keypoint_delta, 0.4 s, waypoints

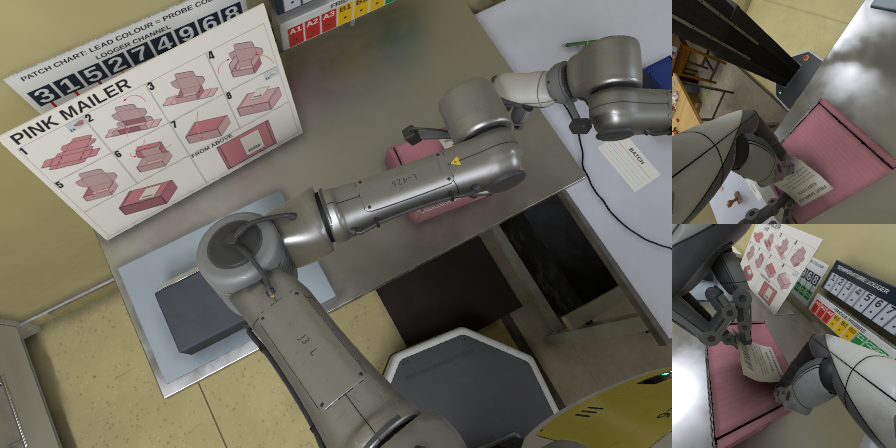R 280 891 432, -8 98 -18, -91 0 42, 0, tips 18 44 133, 18 54 134, 7 48 70, -11 45 62. L 227 855 360, 12 80 58, -37 -51 78, 0, tips 18 -46 134, 19 -57 135, 7 -49 68, -11 -46 61. Base. Camera 975, 0 96 28, 100 0 0

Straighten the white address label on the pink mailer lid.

R501511501503500498503501498t505529488i506475486m500501499r500501499 L500492499499498503502503496t502474487i505527486m500500500r500500500
